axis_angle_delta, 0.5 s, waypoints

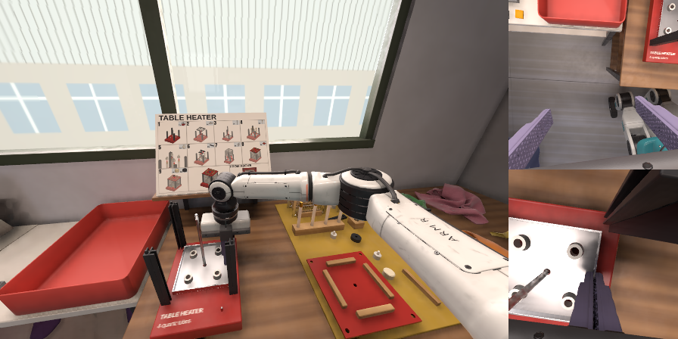R 532 -87 62, 1 2 -100, -21 -98 -2, 2. L 380 330 394, 0 0 -100, 0 -100 0, 128. Base. Head -21 24. Camera 157 -33 530, 86 -32 -40, -35 -94 0

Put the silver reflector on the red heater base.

right position: 0.0 0.0 0.0; rotation: -0.10 0.99 0.03 0.5; gripper: 1.3
left position: 0.0 0.0 0.0
base: 0.0 0.0 0.0
